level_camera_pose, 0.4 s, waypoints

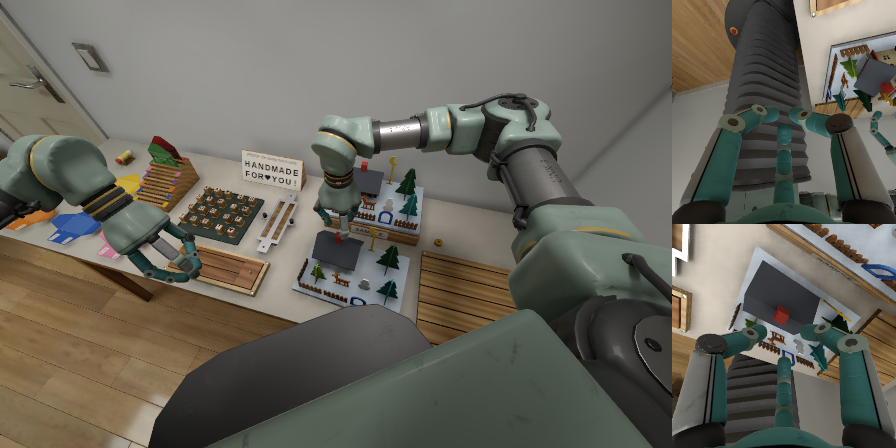R 12 500 388, 4 100 0, 94 -4 -33, 44, tips 0 -31 147, 26 15 147, -26 15 146. L -275 427 220, 49 83 -28, 12 25 96, 14, tips 0 15 147, 13 -7 146, -13 -7 147. Base. Head -20 52. Camera 671, 0 79 61, 100 0 0
R503625347504600500594496467044t500500500i500500500m500500500 L431607305549583472512525596014t500500500i500500500m500500500 B500500500 E500500

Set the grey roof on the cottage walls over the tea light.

R512610329504600499594496467045 L431607305548583472512525596014t500501500 B500499501
